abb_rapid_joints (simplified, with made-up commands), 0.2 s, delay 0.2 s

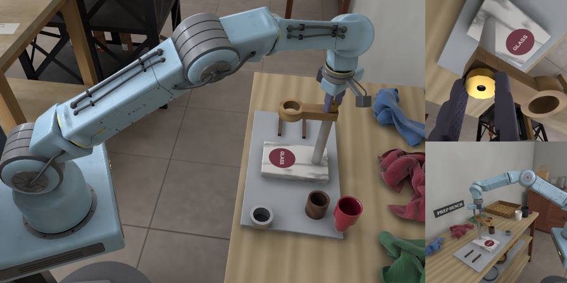R joints 10 54 23 55 -45 88 -127, 725 -8 257, 0 0 -100, -94 -35 0, 29. Torso joints 585. Base. Camera 243 -598 890, 21 65 -73, 95 -31 -1
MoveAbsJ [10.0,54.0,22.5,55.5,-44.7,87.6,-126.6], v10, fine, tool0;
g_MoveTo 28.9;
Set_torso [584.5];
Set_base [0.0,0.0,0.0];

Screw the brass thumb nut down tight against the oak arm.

MoveAbsJ [5.5,53.1,13.8,55.3,-36.8,86.6,-81.8], v200, fine, tool0;
g_MoveTo 19.0;
Set_base [-0.1,0.0,0.0];
